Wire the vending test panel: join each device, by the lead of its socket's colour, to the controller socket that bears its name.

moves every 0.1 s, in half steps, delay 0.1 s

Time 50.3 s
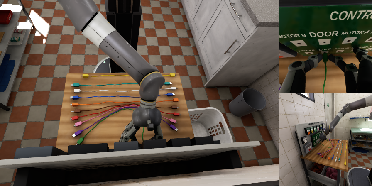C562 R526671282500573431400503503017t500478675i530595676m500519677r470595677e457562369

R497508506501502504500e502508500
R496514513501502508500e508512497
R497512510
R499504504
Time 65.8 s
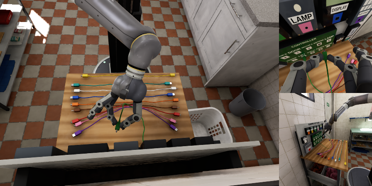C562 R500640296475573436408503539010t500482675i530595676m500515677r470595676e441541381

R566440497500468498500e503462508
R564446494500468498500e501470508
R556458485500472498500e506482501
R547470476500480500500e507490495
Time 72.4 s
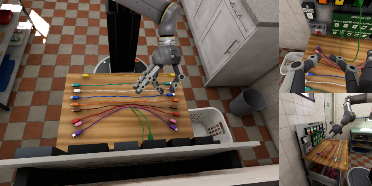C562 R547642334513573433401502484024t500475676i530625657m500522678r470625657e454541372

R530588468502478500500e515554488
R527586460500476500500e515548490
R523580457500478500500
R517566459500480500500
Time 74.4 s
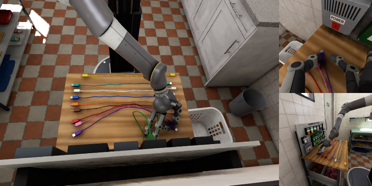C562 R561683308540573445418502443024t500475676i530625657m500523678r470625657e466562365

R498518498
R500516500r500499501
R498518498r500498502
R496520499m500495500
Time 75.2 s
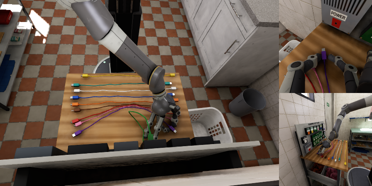C562 R561687307540573445419501442020t500475676i530625657m500518678r470626655e467566365

Rm500494500
hold
Rm500496500
Rt500501500m500499500
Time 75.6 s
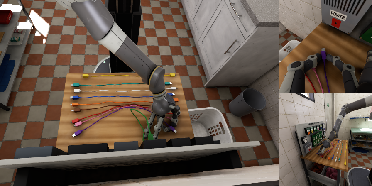C562 R561687307540573445419501442015t500474676i530625657m500512678r470626655e467566365

Rt500508498i500497503m500489495r500495504
Rt500515495i500493506m500479490r500493506
Rt500520492m500473485
Rt500520492i500492506m500476487r500493506
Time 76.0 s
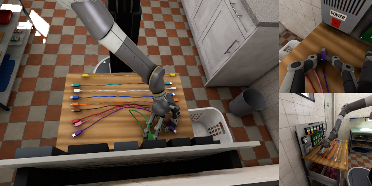C562 R561687307540573445419501442010t500475676i530621661m500508677r470626656e467566365

R498506498t500521492i500492506r500493506
R498498498t500520493i500492506r500493506
R498478500i500492505r500493506
R497454504i500492505r500492506
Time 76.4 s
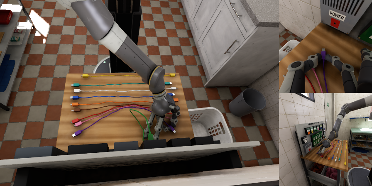C562 R560686307539574445418501443009t500476675i530612667m500509677r470622659e467565365

R491430511t500517494i500492505m500480490r500492506
R484416518t500511496i500492505m500488495r500492506
R475410527t500510497i500492504m500489496r500492505
R470410534t500512496i500495502m500486494r500492505
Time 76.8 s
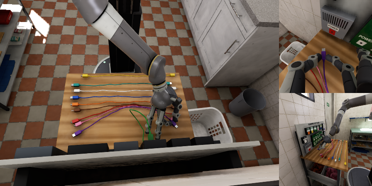C562 R558673309540573445418502443010t500476676i530603673m500509677r470614665e463552366

R463412539t500513495i500497501m500482492r500492505e458418534
R459414544t500515495i500496501m500479490r500492505
R455416544500502500500t500517493m500476488r500492505
R451420543500504500500t500519492m500474486r500491504
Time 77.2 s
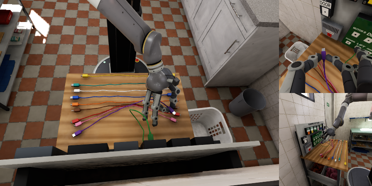C562 R549650319540573445418502443010t500476675i530596676m500510677r470603672e454533373

R445424540500508500500r500493503
R438426536500514500500r500495502
R431436527502518500500t500518493
R423448514502522500500
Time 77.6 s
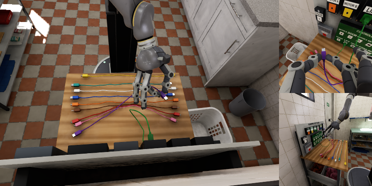C562 R536634328536573442414502450009t500477675i530594676m500510677r470595676e446514386

R418466493500524498500e469466557
R416488473500524498500e469492540
R422510456500524500500t500515494m500478489e478510515
R432530442500522500500t500510497i500499501m500487494r500498501
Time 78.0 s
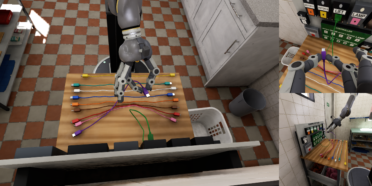C562 R517628325525573437406503466009t500477675i530594676m500510677r470595676e440505399

R443544433500520500500t500509497m500488495r500499501
R448550428500520500500i500500501
R454554427500522500500t500511496m500485493
R462556426500522502500t500513495m500482491
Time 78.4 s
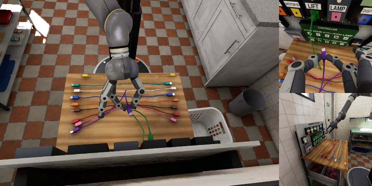C562 R506636311517573434402504479010t500476675i530594677m500510678r470594677e438514395

R471552429500522502500t500515494m500479490r500501499
R477548432500522500500t500517493i500500499m500477488e517558459
R486540443498518500500t500519493m500474487e519552463
R494530454498514500500e522534469
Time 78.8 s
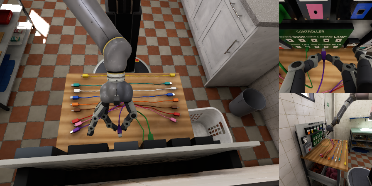C562 R498650294505574432400504498010t500477675i530594677m500510677r470594676e441526385

R500518468500508500500e521518477
R502510482t500518493e511510489
R501502490t500515494m500478489r500499501e503508496
Rt500509496i500499501m500486494
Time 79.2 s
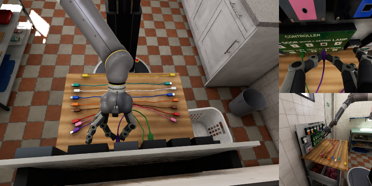C562 R497653287501573432400504503009t500477675i530594676m500510677r470595676e445531380

Rt500508498m500489496
Rt500508497
hold
R500500498500504502500
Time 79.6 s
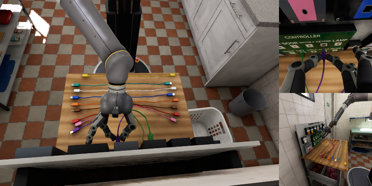C562 R497653287501573432400504503011t500476676i530594677m500510678r470594677e445532380

R499500490498506502500
R500498486498506502500
R500498486
R500500488
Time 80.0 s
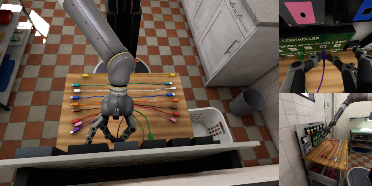C562 R497653285498573432400503506011t500476675i530593677m500511678r470594677e447532378

R500500488
R501500490
R501500490
R499500490t500509497i500501499m500487494r500501499
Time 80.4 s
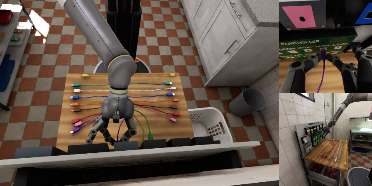C562 R497653283498573432400503506011t500477675i530593677m500511678r470594677e448532377

Rt500511496m500484492
Rt500513495m500481491
Rt500514495m500479490
Rt500517494m500475488
R499500492t500518493m500473486
R498502488
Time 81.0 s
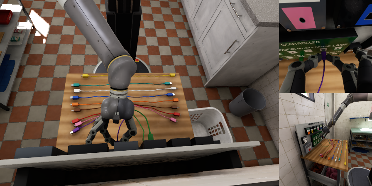C562 R498653282498573432400503506010t500477675i530594676m500510677r470595676e449532377

R498502484
R499502480
R499502480
R497502478
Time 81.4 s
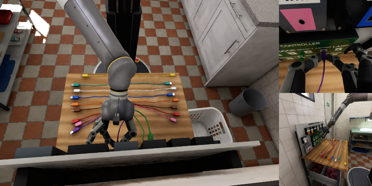C562 R498653281498573432400503506009t500478675i530594676m500510677r470595676e450532376

hold
hold
hold
R498502488t500526488i500502500m500461475r500502499
R499500496t500524489m500463478r500501500
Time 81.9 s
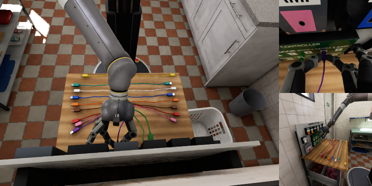C562 R498653281498573432400503506009t500478675i530594676m500510677r470595676e450532376

Rt500508497i500499500m500486494
R499500496t500499500i500498500m500501500r500499500
Rt500498500m500502500
Rt500497500m500503500r500499500
